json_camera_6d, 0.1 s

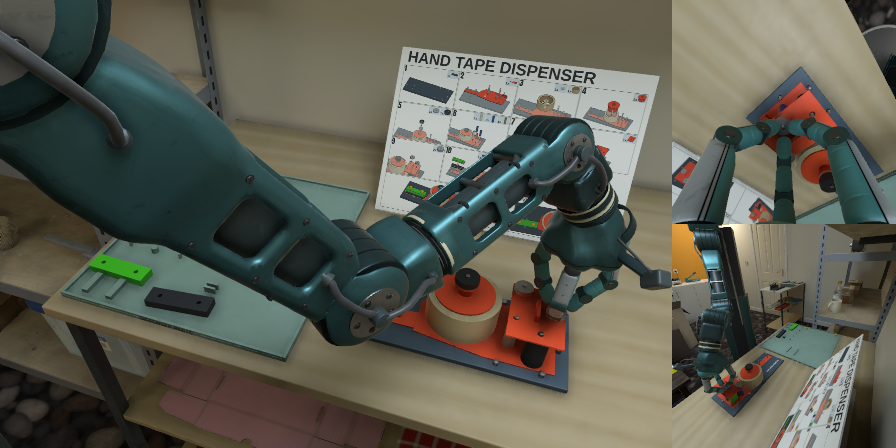R 295 102 688, 0 78 63, -100 -2 2, 14, tips 0 -16 152, 13 8 153, -13 8 153. Base. Camera 614, -1 -78 -63
{"arm": {"position": [0.295, 0.102, 0.688], "rotation": [-0.030, 0.629, -0.777, -1.000, -0.020, 0.022], "gripper": 0.014, "thumb": [0.000, -0.016, 0.152], "index": [0.013, 0.008, 0.153], "middle": [-0.013, 0.008, 0.153]}, "base": [0.000, 0.000, 0.000]}

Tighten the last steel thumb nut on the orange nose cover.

{"arm": {"position": [0.296, 0.109, 0.693], "rotation": [0.238, 0.615, -0.752, -0.971, 0.153, -0.183], "gripper": 0.014, "thumb": [0.000, -0.016, 0.153], "index": [0.013, 0.008, 0.153], "middle": [-0.014, 0.007, 0.153]}, "base": [0.000, 0.000, 0.000]}
